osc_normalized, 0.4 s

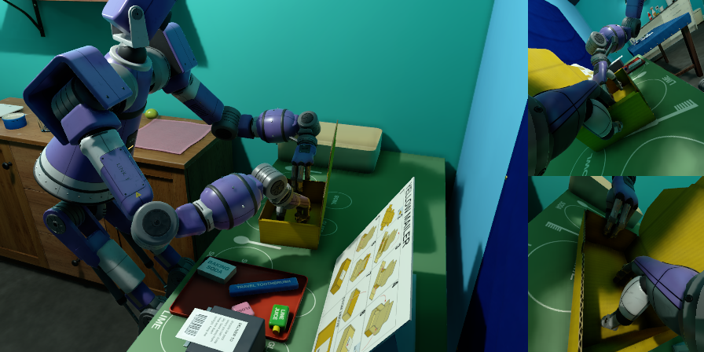R 498 15 776, 1 1 -100, 49 87 1, 71, tips 15 3 124, 23 88 125, 6 90 125, -10 41 65. L 484 183 808, 3 -35 -94, -5 94 -35, 7, tips 15 -38 122, 24 -59 124, 6 -60 125, -10 -43 55. Base. Camera 679 -955 1461, -23 85 -47, 97 25 -2

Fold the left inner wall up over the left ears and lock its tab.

[0.000, 0.000, 0.000, 0.000, 0.000, 0.000, -0.43, 0.000, 0.000, 0.000, 0.000, 0.000, 0.000, 0.000, 0.000, 0.000, 0.000, 0.000, 0.000, 0.003, -0.007, -0.015, 0.317, 0.024, 0.001, 1.00, 0.000, 0.000, 0.000, 0.000, 0.000, 0.000, 0.000, 0.000, 0.000, 0.000, 0.000, 0.000, 0.000, 0.000, 0.000]
